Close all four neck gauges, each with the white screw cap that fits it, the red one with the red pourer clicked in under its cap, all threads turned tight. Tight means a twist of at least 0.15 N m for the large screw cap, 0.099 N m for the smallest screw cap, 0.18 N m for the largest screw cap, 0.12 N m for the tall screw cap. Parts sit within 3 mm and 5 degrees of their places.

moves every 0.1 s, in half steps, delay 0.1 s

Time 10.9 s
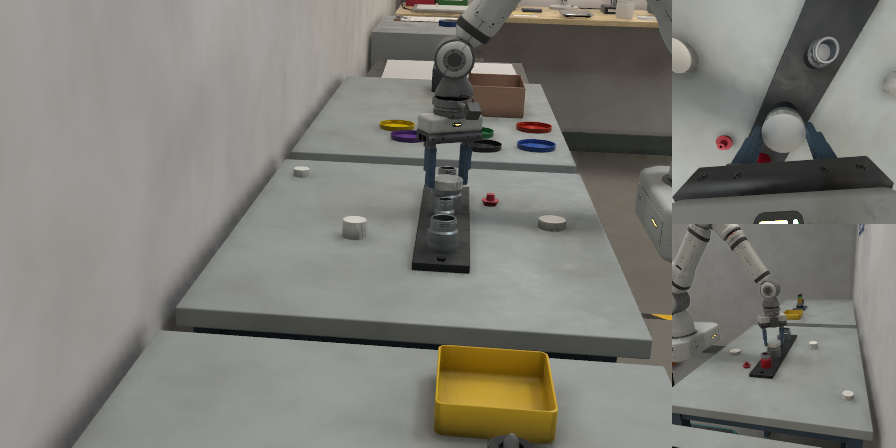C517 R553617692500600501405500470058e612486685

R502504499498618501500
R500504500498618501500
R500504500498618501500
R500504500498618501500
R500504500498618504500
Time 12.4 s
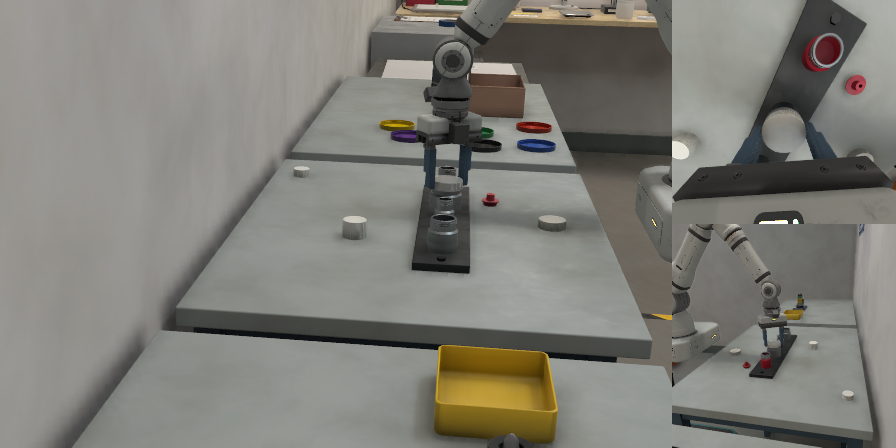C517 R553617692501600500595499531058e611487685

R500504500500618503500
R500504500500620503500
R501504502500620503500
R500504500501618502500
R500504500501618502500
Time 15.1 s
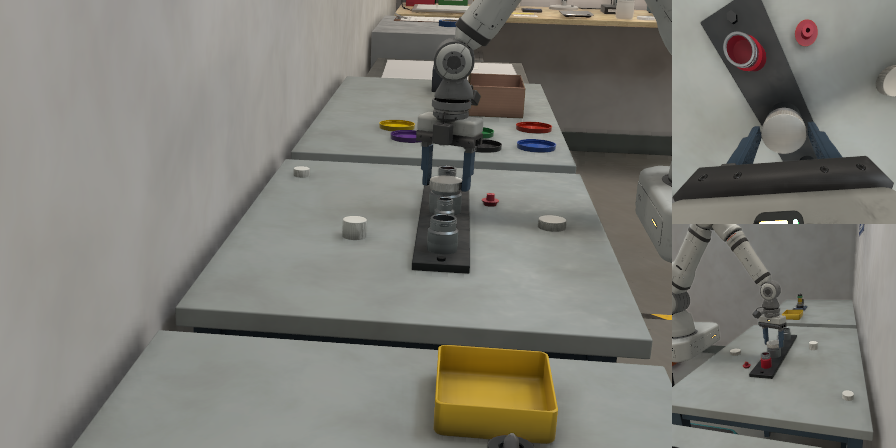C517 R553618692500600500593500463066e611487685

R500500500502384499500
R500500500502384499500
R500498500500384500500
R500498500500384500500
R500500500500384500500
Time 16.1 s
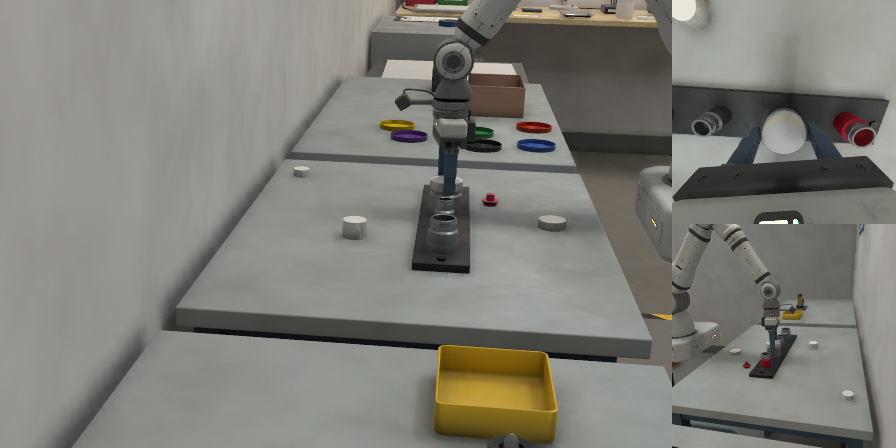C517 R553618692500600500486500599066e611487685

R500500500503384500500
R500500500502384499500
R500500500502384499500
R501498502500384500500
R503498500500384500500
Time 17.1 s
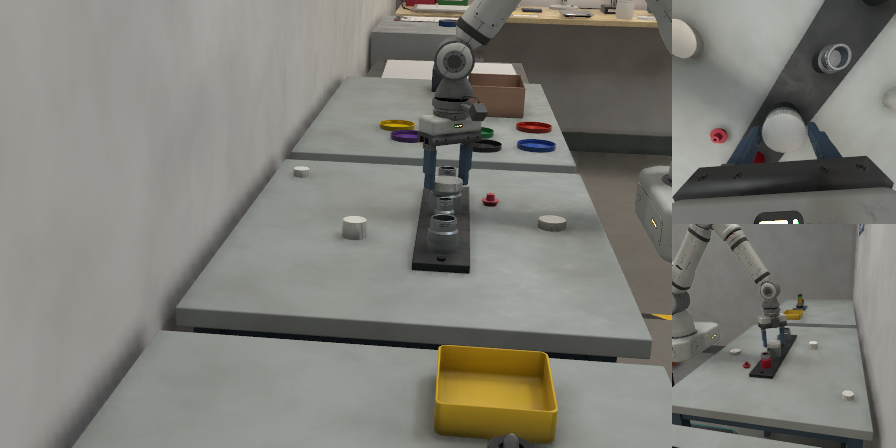C517 R553618692500600501420500440066e612486685

hold
hold
R500500500500502500488
hold
hold
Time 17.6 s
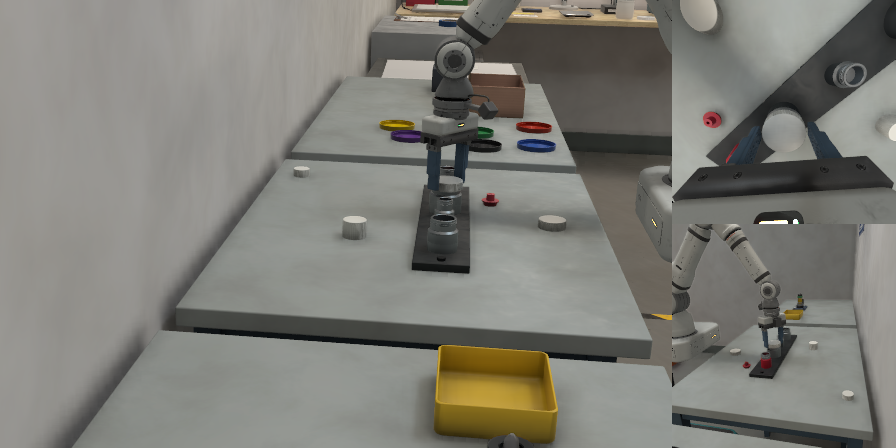C517 R553617692500600501430500428063e612486685

hold
R500500500500502500500
R500500500500536500495
R500500500498580501500
R500500500498606501500
R500500500498610501500
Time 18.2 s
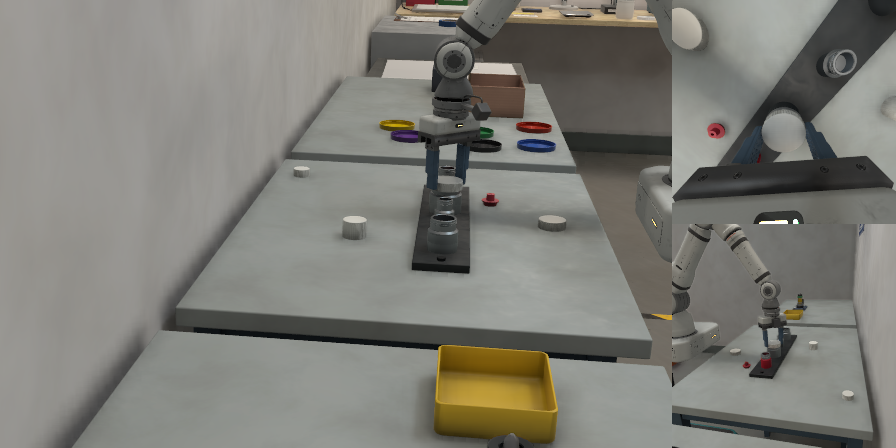C517 R553617692500600501414500450058e612486685

R500500500498612501500
R500500500498612501500
R500500500497612502500
R500500500498612504500
R500500500498612504500
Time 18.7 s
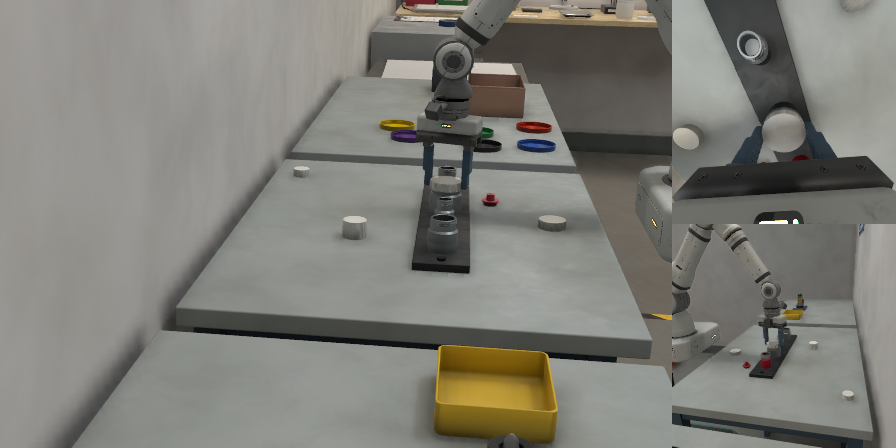C517 R553618692501600501411501545058e611487685

R500500500500612503500
R500500500500612503500
R498500501500614503500
R498500501500614503500
R498500501500610503500
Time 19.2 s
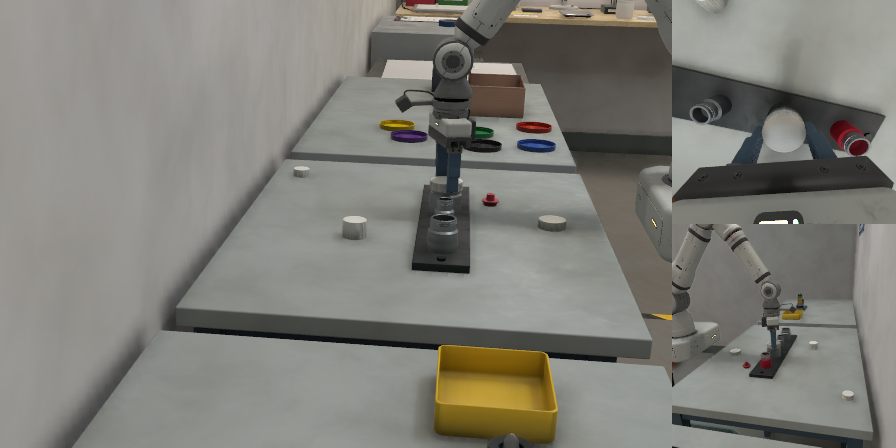C517 R553618692501600500491500600058e611487685

R498500501500590503500
R498500501500568503500
R498500501500554503500
R498500501500548503500
R498500501500548503500
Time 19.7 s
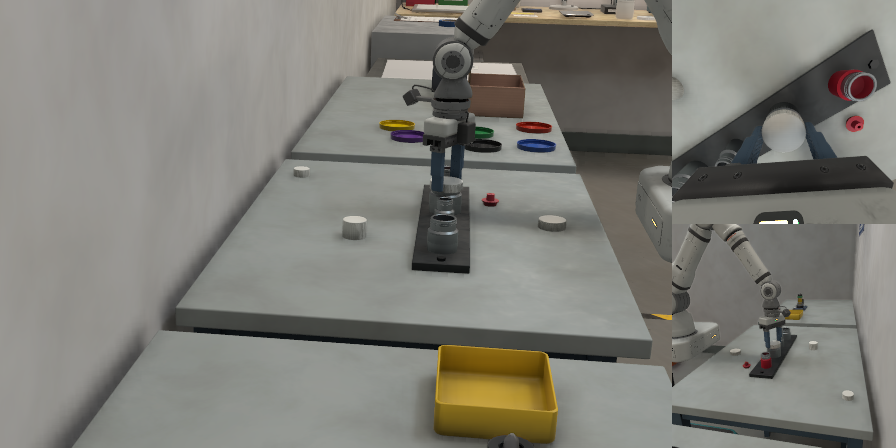C517 R553618692501600500561499579058e611487685

R498500501500548503500
R498500501500548503500
R498500501500548503500
R500500503500548503500
R498500501501548502500
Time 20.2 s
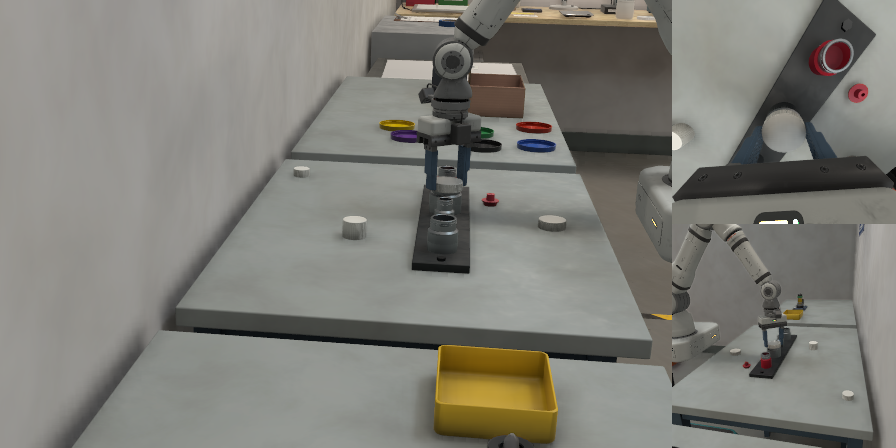C517 R553618692501600500589499546058e611487685

R498500501501548502500
R500500503500548503500
R498500501501548502500
R498500501501548502500
R498500501501540502500
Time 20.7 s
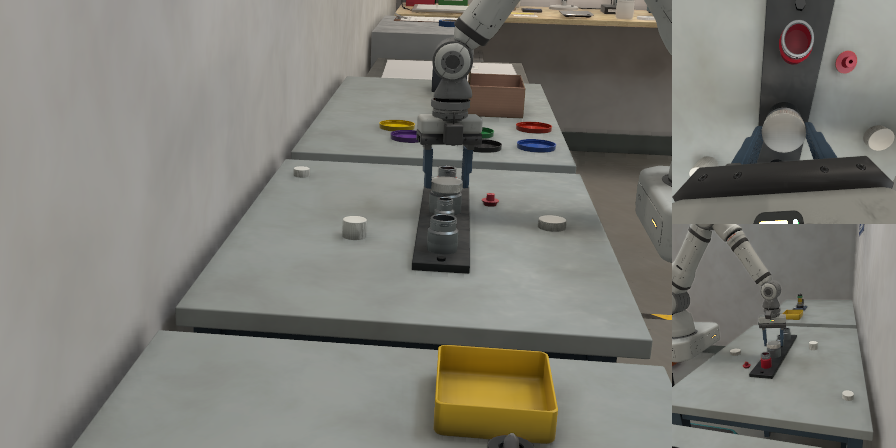C517 R553618692501600500600499506058e611487685

R498500501501530502504
R500500500500498500500
hold
hold
hold
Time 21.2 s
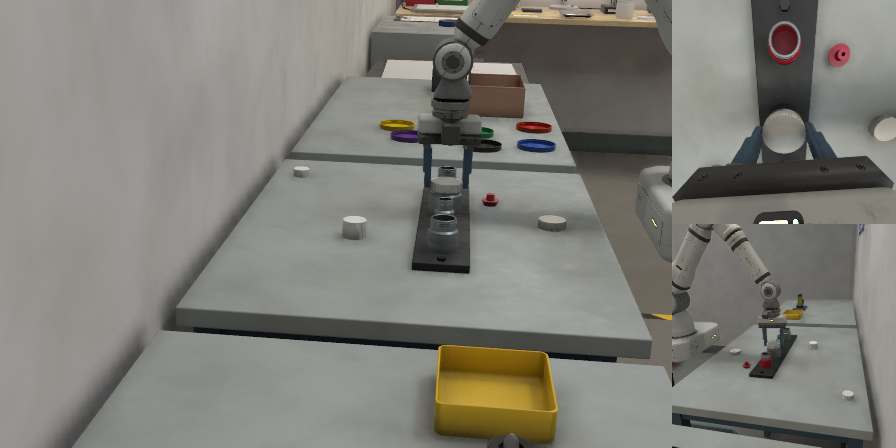C517 R553618692501600500600499497058e611487685

hold
R499500496500510500500
R499500496500522500500
R500500497497520500500
hold
hold
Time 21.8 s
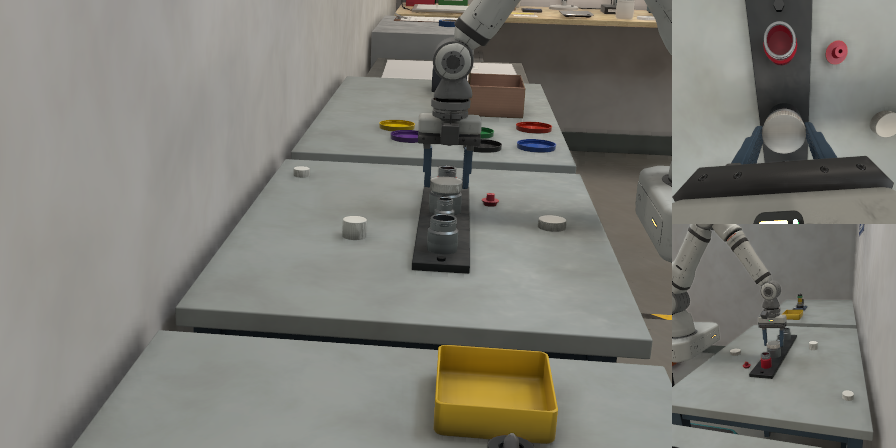C517 R553618692501600500600499493058e611487685

R500500497500514500510
hold
hold
R500500500
R500498500497502500500
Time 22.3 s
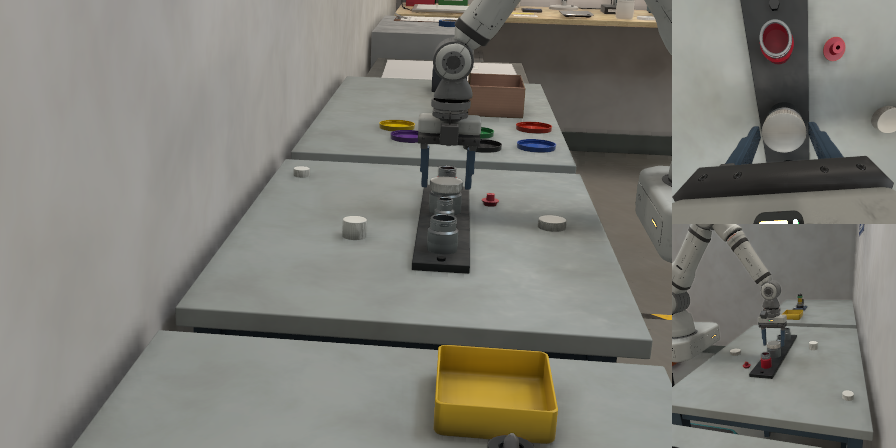C517 R553618692501600501599499488068e611487685

R500488500499490498500
R501476502500476500500
R502466503501454502500
R508462507501436502465
R523474520500430500500
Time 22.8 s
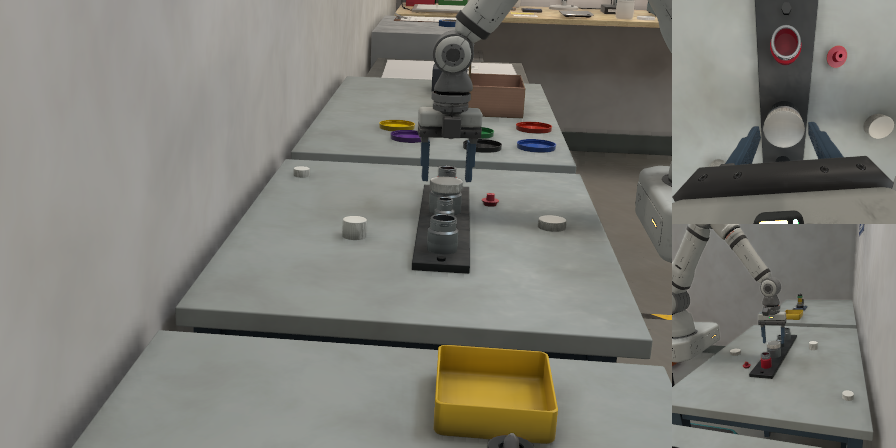C517 R553614692501600500600499504068e614485685

R540490537500432500500
R563502561500438500500
R579506576500442500500
R583524578500446500500
R573540568500450500500
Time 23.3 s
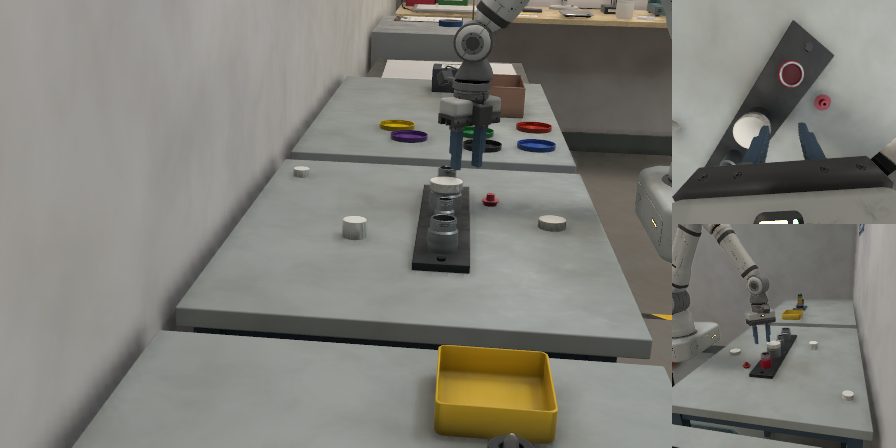C517 R565611704500600500581500559036e623480689

R551542549502460499500
R533532530502474499500
R515518514502486499500
R505506504
R500500500500500500500
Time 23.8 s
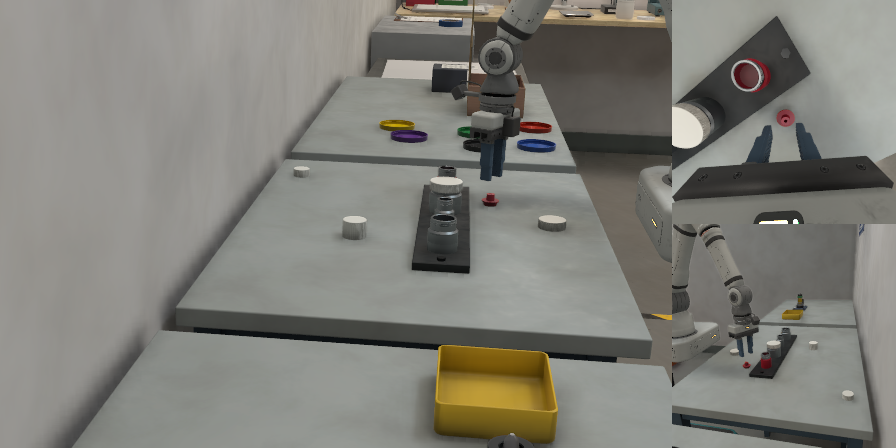C517 R578619715500600499559500580033e623481697

hold
hold
R501516502500500500492
R502532503
R502542503
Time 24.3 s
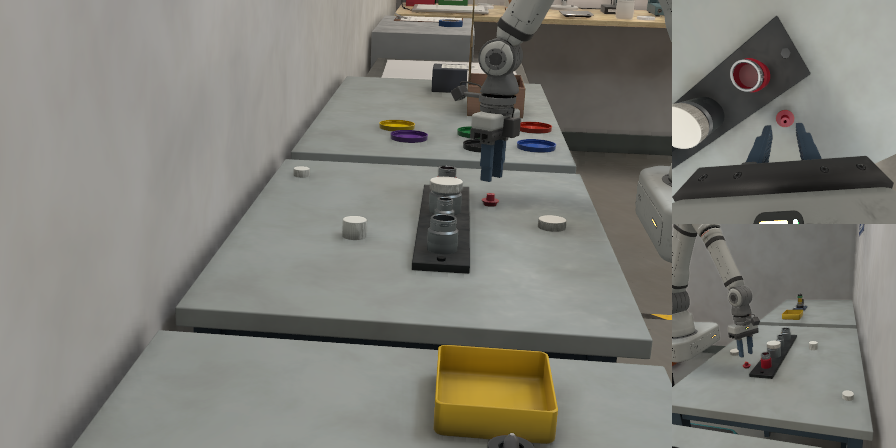C517 R578620715500600499559500581030e622482697

R501542502
R502534499
R500522500
hold
R500502500
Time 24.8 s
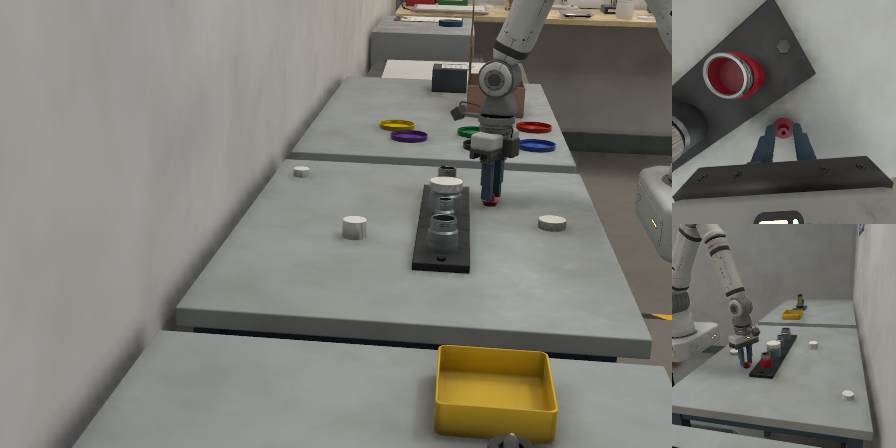C517 R578630716500600499559500581025e615487700

hold
hold
R500500500500500500485
hold
hold
hold
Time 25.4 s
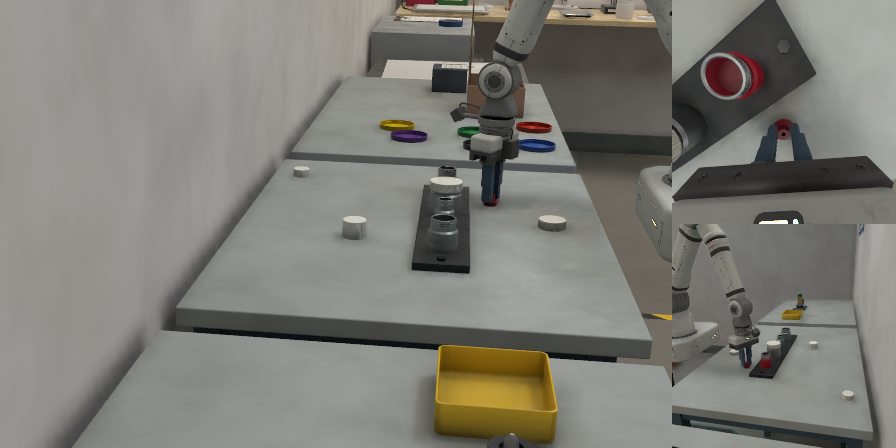C517 R578630716500600499559500581015e615487700

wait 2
R500494500500498500495
R500482500500494500500
R498460501500480500500
R496434501501458502500
R481416504503434500500
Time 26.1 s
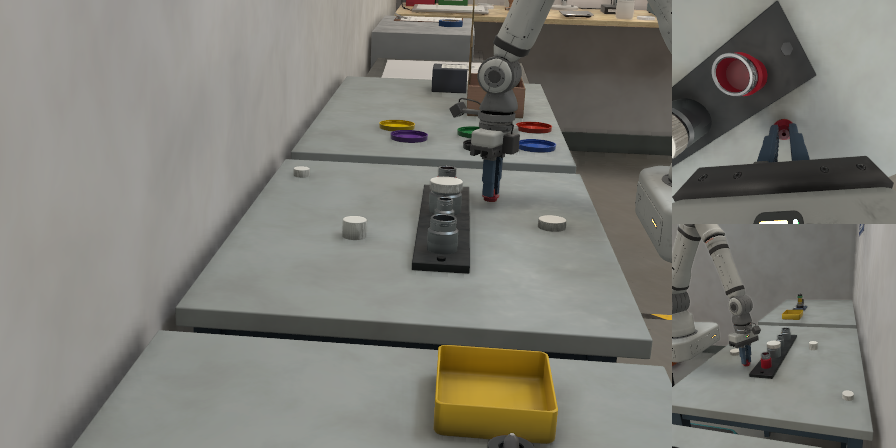C517 R578626716500600499554501584014e618485699

R459410508502414499500
R432420513502406499500
R415442516500404500500
R421466514500418500500
R441486511500442500500
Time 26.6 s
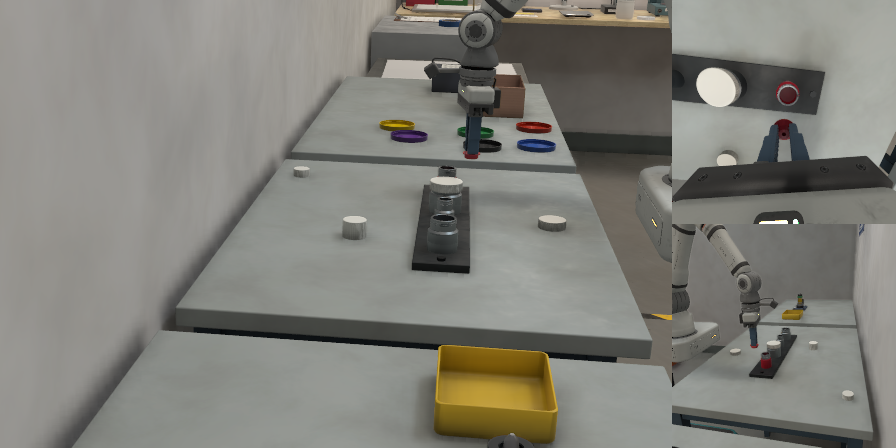C517 R565606718500600500484500599014e625480695

R468498507501466502500
hold
hold
R500500500500500500500
hold
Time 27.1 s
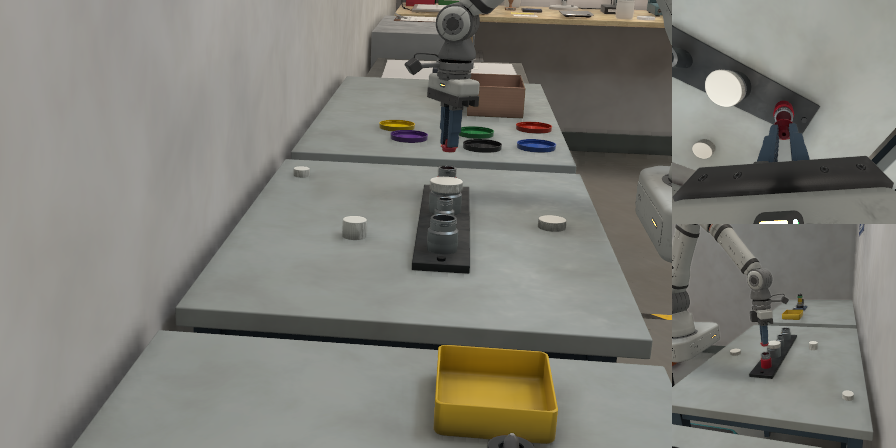C517 R557605720500600500456500590014e621482695

hold
R502498499
R502504499
R500516500
R500530500
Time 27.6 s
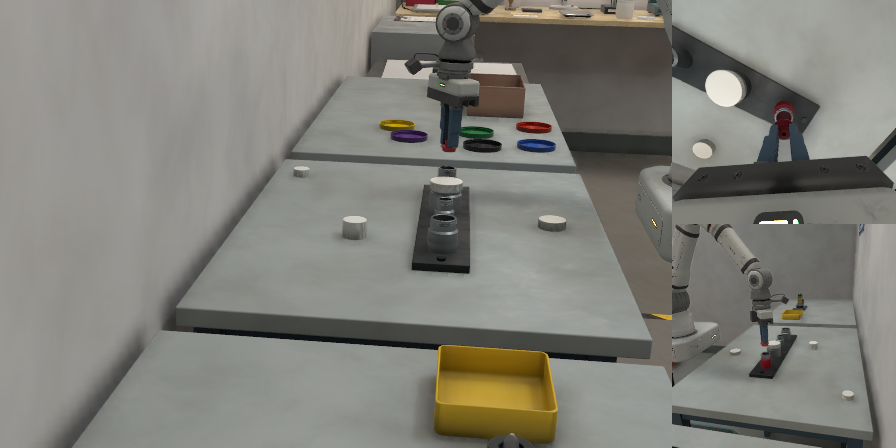C517 R557605720500600500456500590014e621482696

R500536500
R500534500
R500524500
R500518500
R500516500
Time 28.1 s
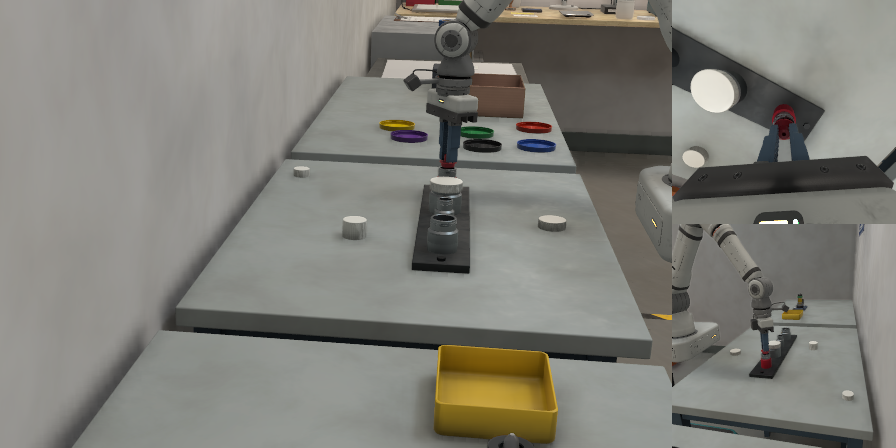C517 R557613720500600500456500590014e616485697

R500512500
hold
hold
R500512500
R500518500
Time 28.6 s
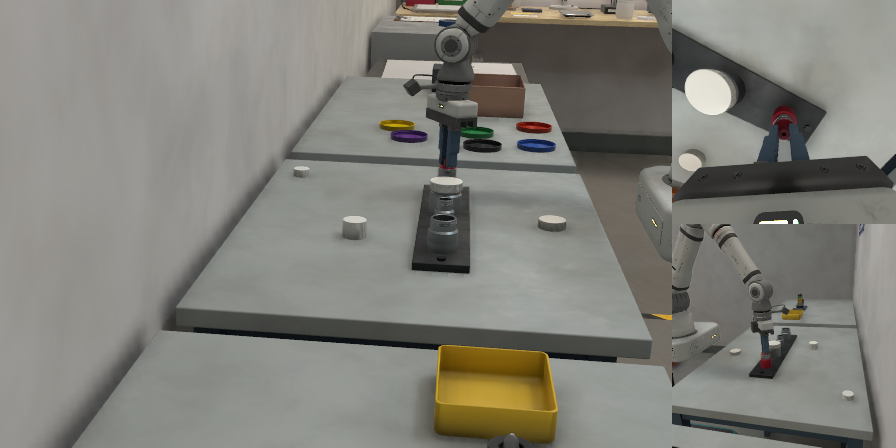C517 R557615720500600500456500590014e615486698

R500524500
R500530500
R500534500
R500536500
hold
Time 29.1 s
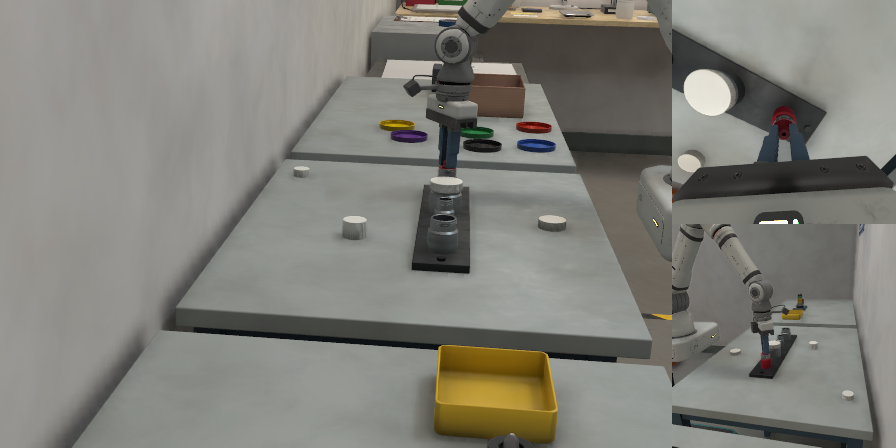C517 R557615720499600500456499590014e614487698

hold
R500522500
R500510500
R502502499
R502498499
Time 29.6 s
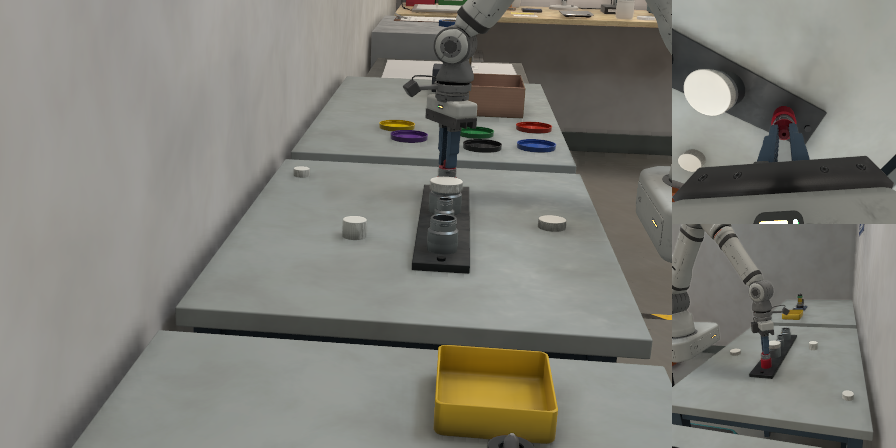C517 R557615720500600500456500590014e614487698

hold
R500496500
hold
hold
R500500500
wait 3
R500500500500500500510
hold
hold
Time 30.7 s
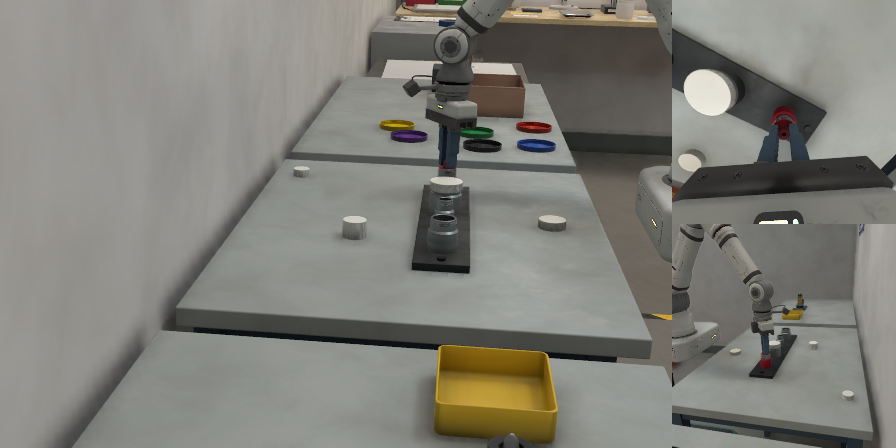C517 R557615720500600500456500590014e614487698

hold
R502496499500498500500
R502492499500494500500
R500484500500486500500
R499478498500476500500
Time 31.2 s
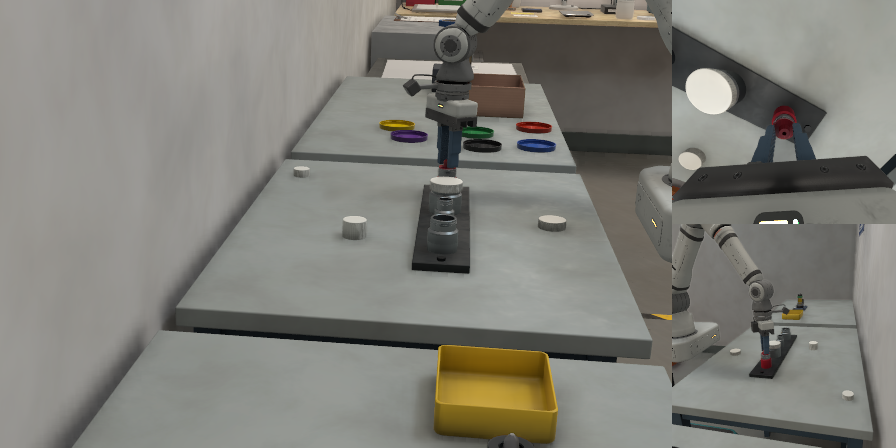C517 R557614719500600500454500589024e615486697

R493476490500464500500
R480484473500456500500
R463494453500450500535
R444500432500444500500
R431500414500438500500
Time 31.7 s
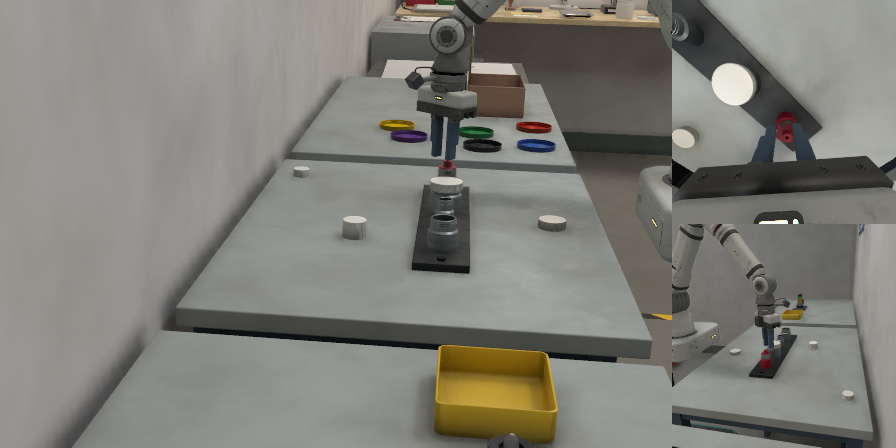C517 R553610714500600500428500569024e615485694

R421500401501436502500
R415500393501436502500
R413500390500436500500
R414502392500438500500
R415508393500440500500
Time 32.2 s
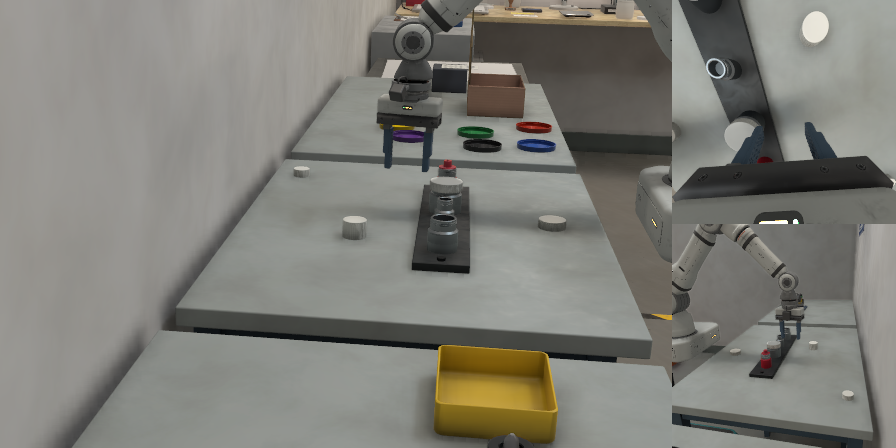C517 R532610689500600501402500519059e604492683

R421516401498442501500
R432528416498448501500
R448532434498456501500
R467526455500470500500
R482516476500482500500
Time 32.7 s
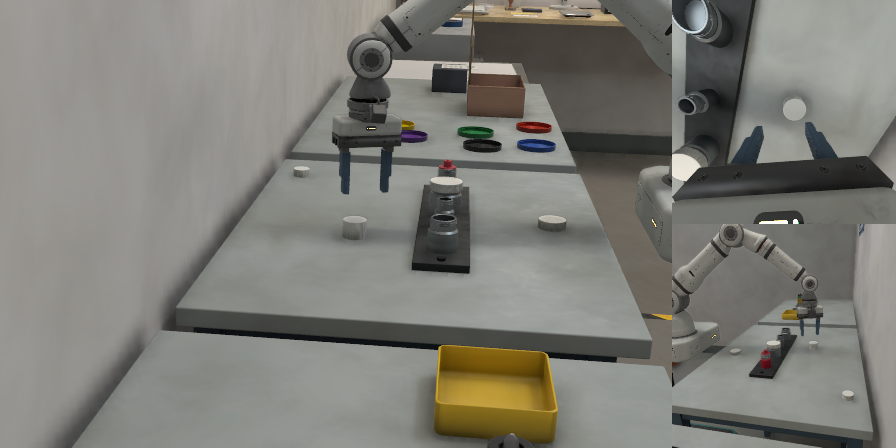C517 R514615665500600500404500471059e591505671

R491508492
hold
hold
hold
hold
R500518500498500501492
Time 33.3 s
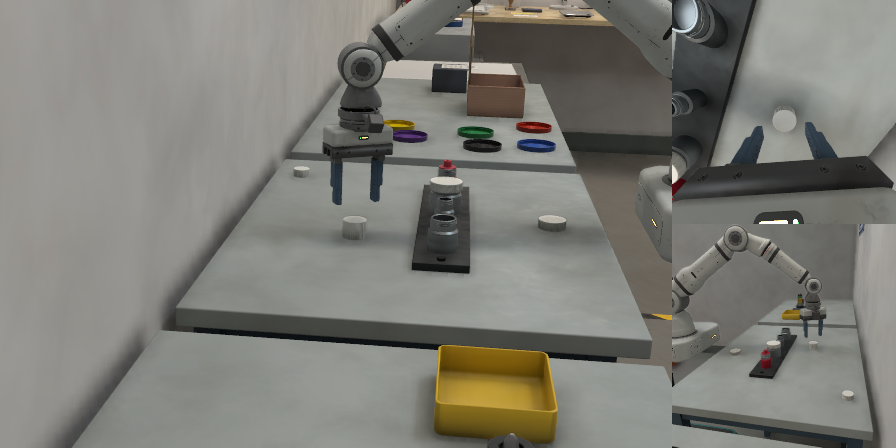C517 R511617662500600500407501463059e589508670

R500538500
R500552500500500500500
R500552500
R500542500
R500528500
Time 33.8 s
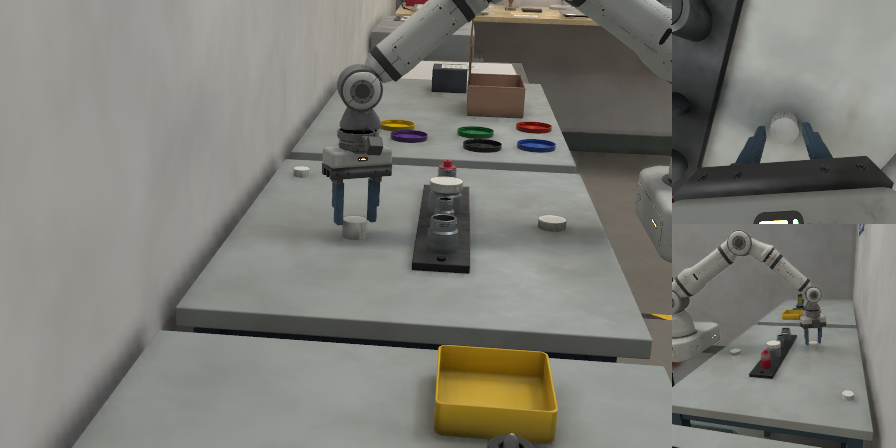C517 R511628662500600500407500463051e586512670

R500512500
hold
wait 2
R500500500500500500484
hold
hold
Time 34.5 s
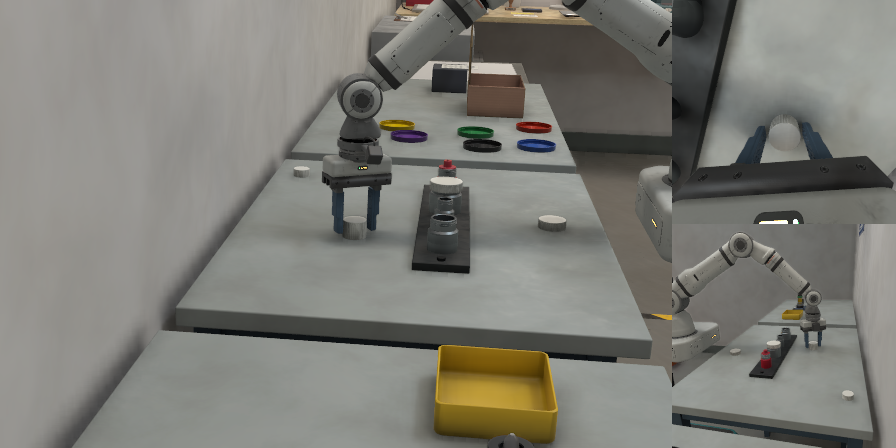C517 R511630662500600500407500463051e584514669

hold
hold
hold
R501492502500500500495
R505482504500498500500
R512460513500492500500
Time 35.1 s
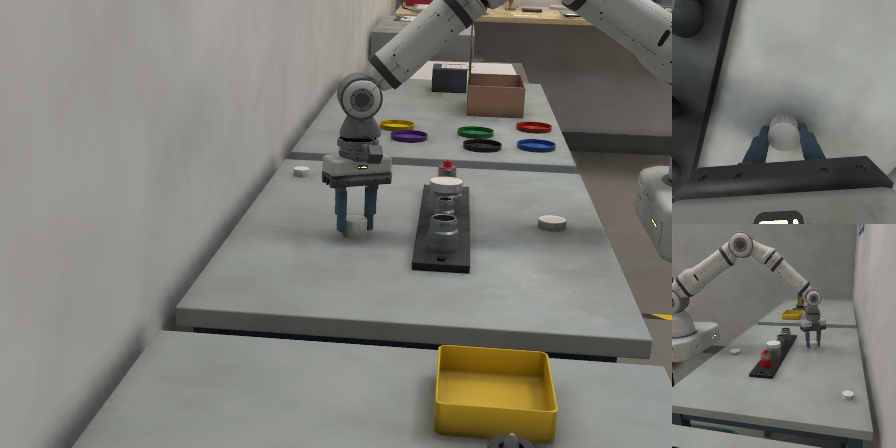C517 R511629662500600500407500463040e584514669

R524436529500484500500
R541414552501476502500
R559404573501470502500
R576412588502468499500
R584434599500470497500
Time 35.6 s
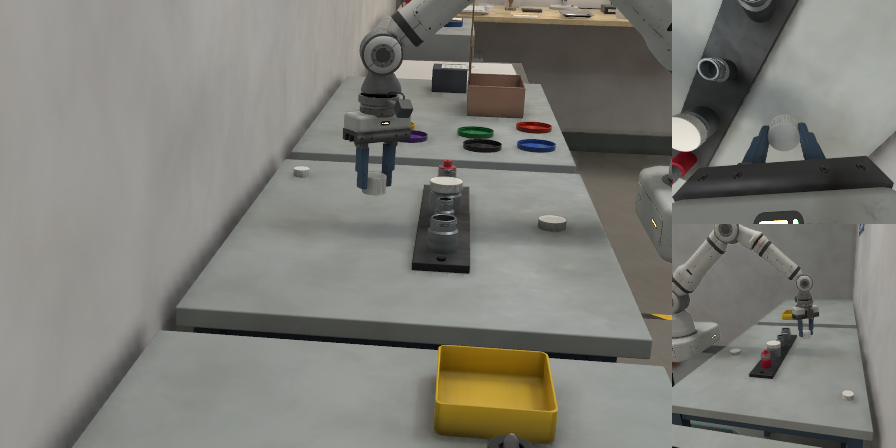C517 R521611675499600500416499446040e595500675

R587460607502472499500
R590482610502474499500
R590494607502476499500
R589500606502478499500
R580500597502476499500
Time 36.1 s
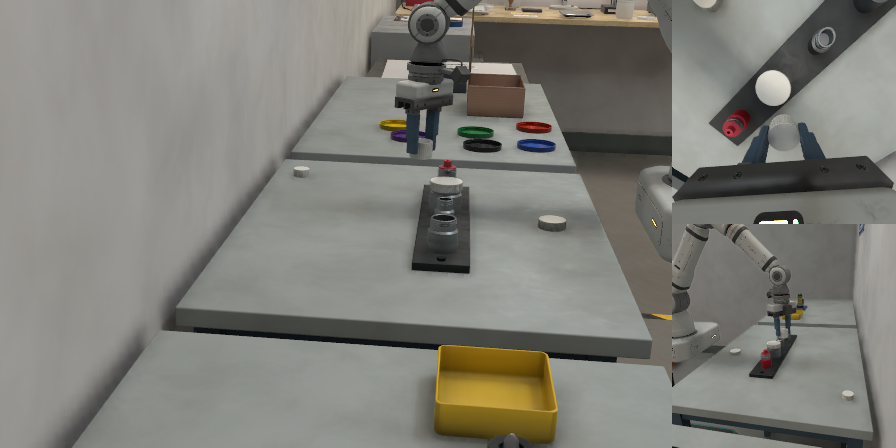C517 R544603702499600500431499427040e613486687

R568500581502476499500
R550500560502478499500
R531500539502484499500
R518500521500490500500
hold
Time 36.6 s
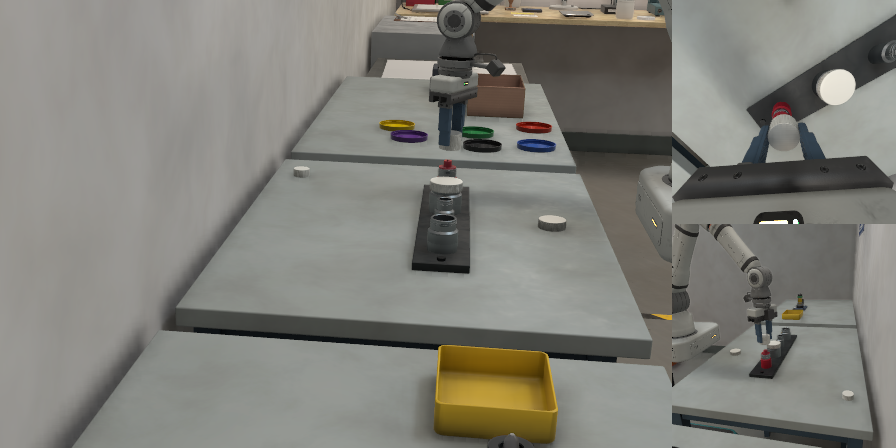C517 R557603718500600500445500416040e622481694

R501500502
hold
hold
hold
R497512502
R494528505
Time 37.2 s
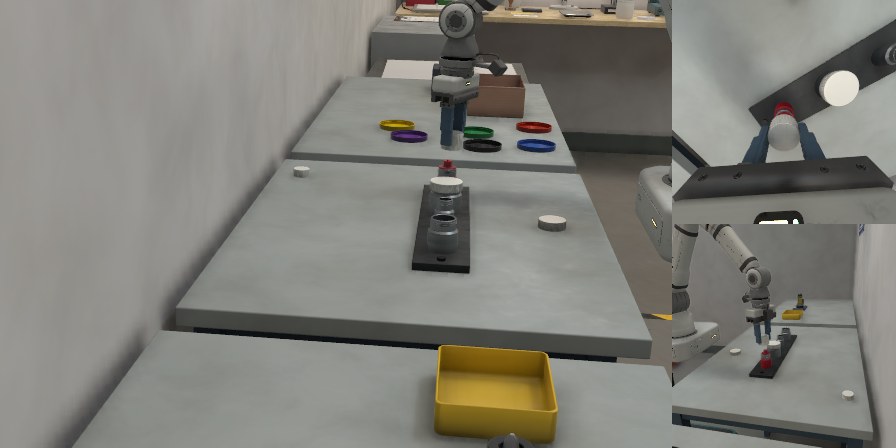C517 R558603719499600500446500416040e622481695

R494540505
R497540502
R500532500
R500524500
R500522500
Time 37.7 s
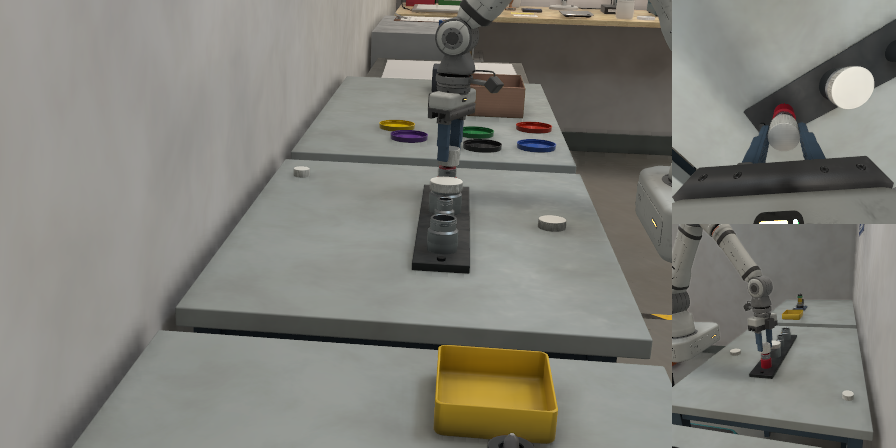C517 R557612720499600500446500416040e617485697

R500518500
R500510500
hold
hold
R501504502500546500500
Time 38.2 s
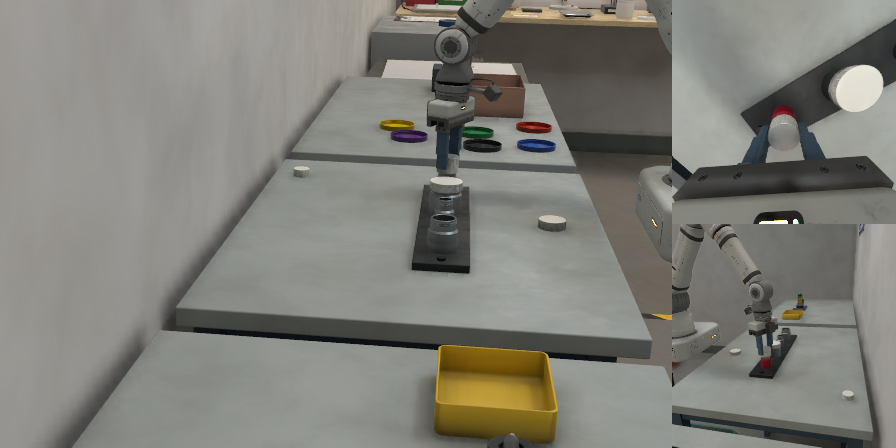C517 R557615720500600500446500416040e615487698

R501504502500592500500
R501504502498616501500
R501504502498618501500
R501504502498618501500
R501504502498618501500
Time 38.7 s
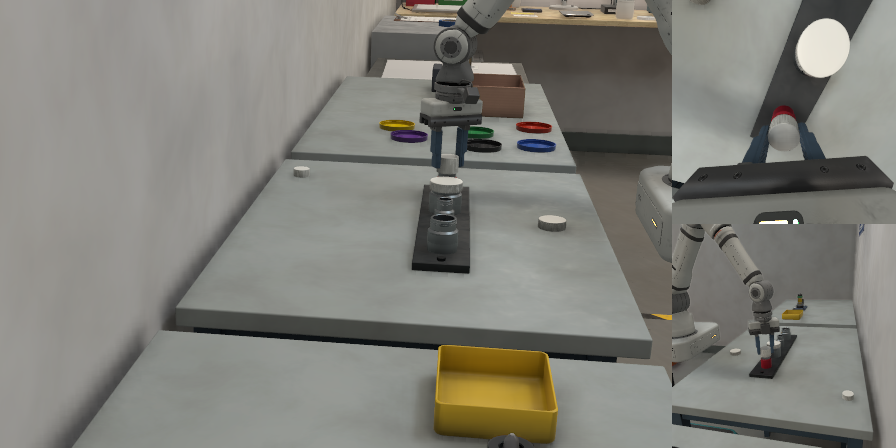C517 R557615720500600500404500473040e614487698

R500504500498618501500
R501504502497618502500
R501504502498618504500
R501504502498618504500
R501504502498618504500
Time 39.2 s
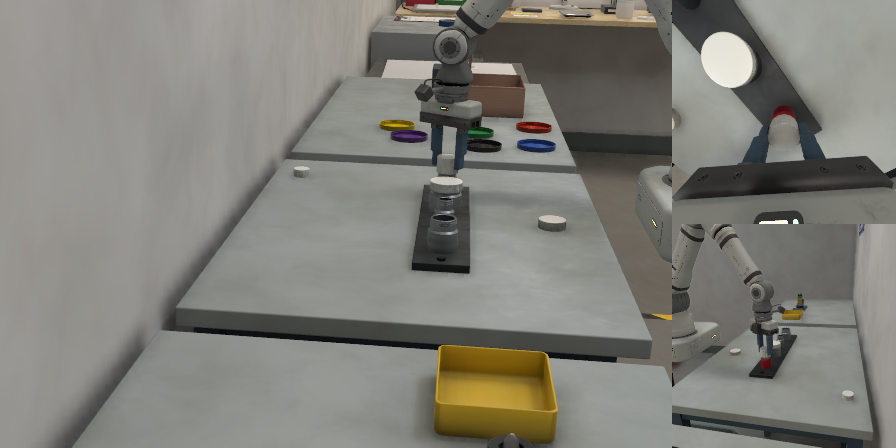C517 R557615720501600501428500569040e614487698

R501504502498618504500
R501504502498618504500
R501504502500618503500
R501504502500618503500
R501504502500618503500
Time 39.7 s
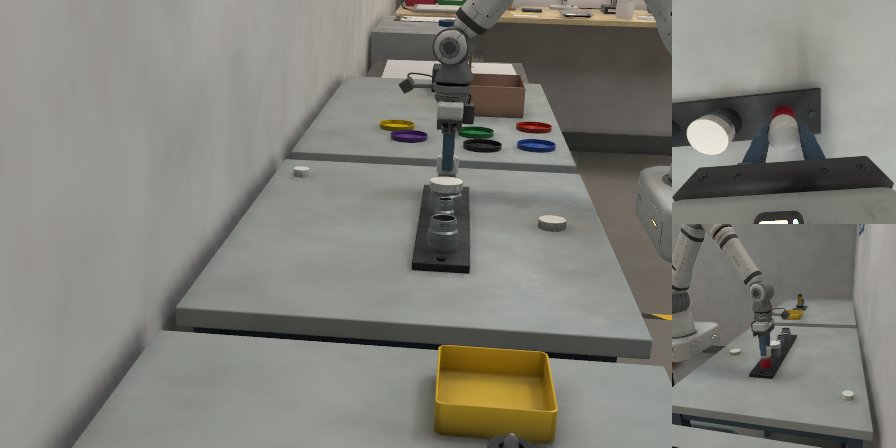C517 R557615720501600500524500597040e614487698

R501504502500618503500
R501504502500618503500
R501504502500618503500
R501504502501620504500
R501504502501620504500
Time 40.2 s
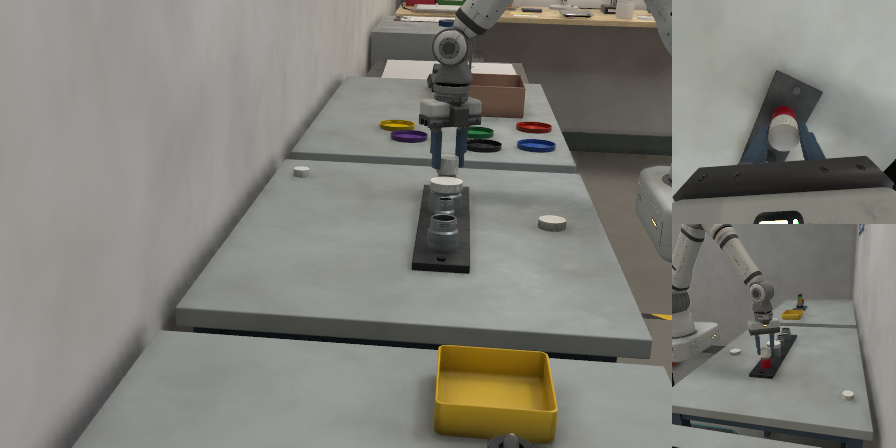C517 R557615720501600500596499528040e614487698

R501504502501618504500
R501504502501618504500
R501504502501618504500
R501504502501618504500
R501504502501618504500
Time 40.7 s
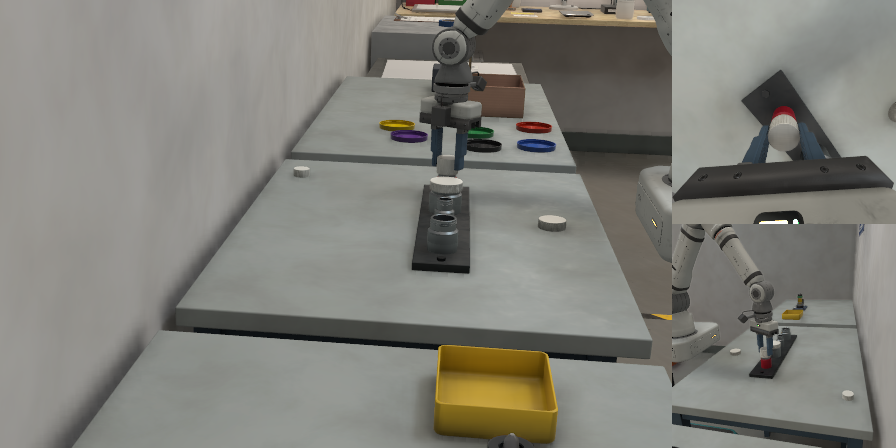C517 R557616720501600499572499431040e614487698

R501504502502618503500
R501504502501610502500
R501504502501572502500
R501504502502530503500
hold
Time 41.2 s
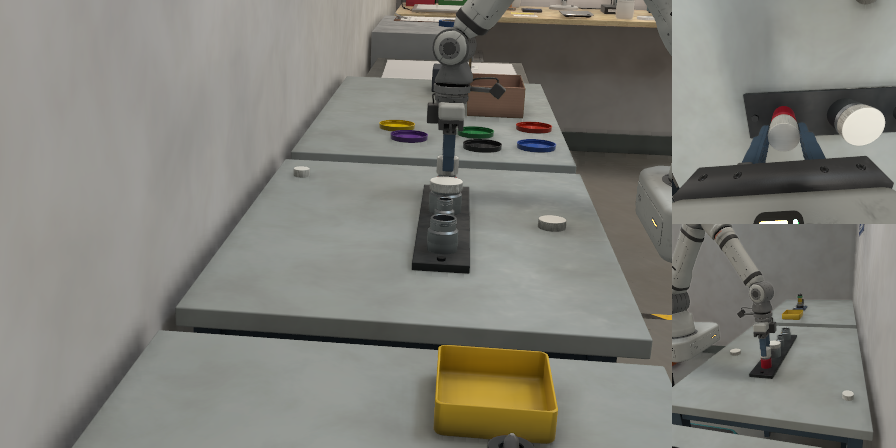C517 R557616720501600499489499401040e614487698

hold
R500500500500500500500
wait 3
R500500500500500500510
R500500500500500500509
hold
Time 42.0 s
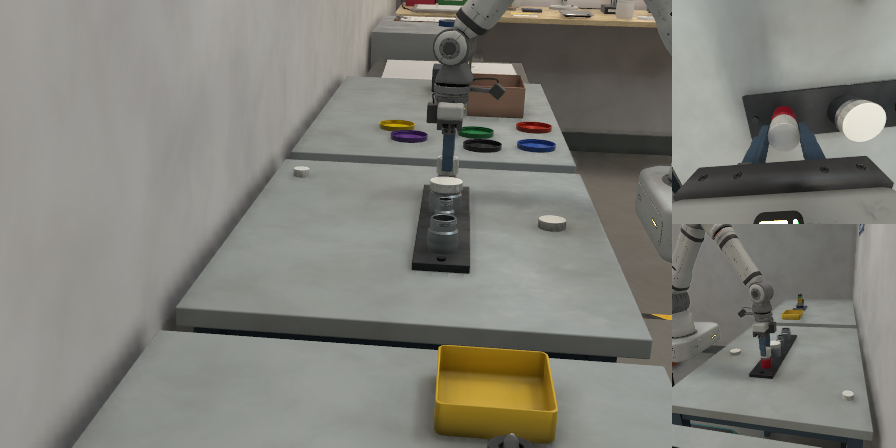C517 R557616720501600499486499401040e614487698

hold
R500500500500498500500
R501500502501464502500
R501502502504418502500
R501502502503390500500
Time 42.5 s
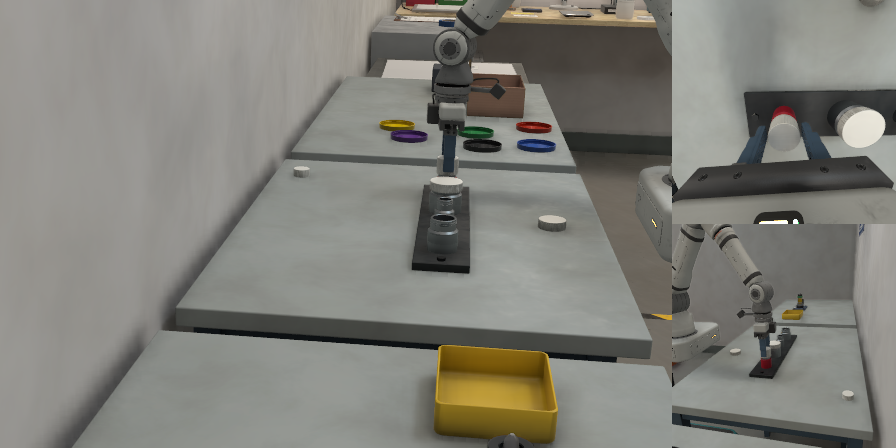C517 R557616720500600500503500400049e614487698

R500500500502384499500
R500500500500384500500
R500500500500384500500
R500500500502384499500
R500498500502384499500
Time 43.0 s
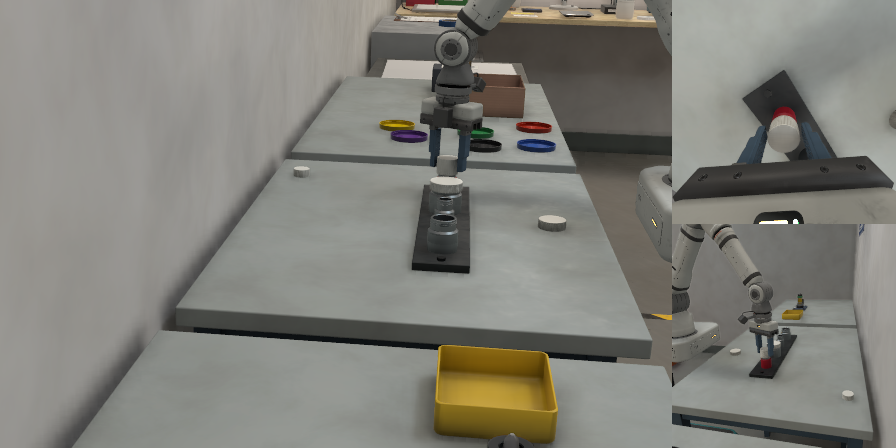C517 R557616720500600500588500452049e614487698

R500498500500384500500
R500498500500384500500
R500500500502384499500
R499500498503384500500
R500500500502384499500
